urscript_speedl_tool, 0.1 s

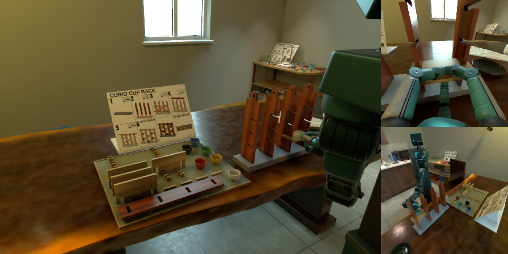R 530 497 1070, -28 5 96, 85 48 23, 2, tips 0 -6 147, 6 4 148, -13 8 151. Base. Camera 605, 1 39 92, 100 -2 0

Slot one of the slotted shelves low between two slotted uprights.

speedl(in_tool([-0.003, -0.008, 0.017, 0.00, 0.00, 0.00]), a=5)
rq_move(215)
set_thumb([0.000, 0.000, 0.000])
set_index([0.000, 0.000, 0.000])
set_middle([0.000, 0.000, 0.000])
set_base([0.000, 0.000, 0.00])
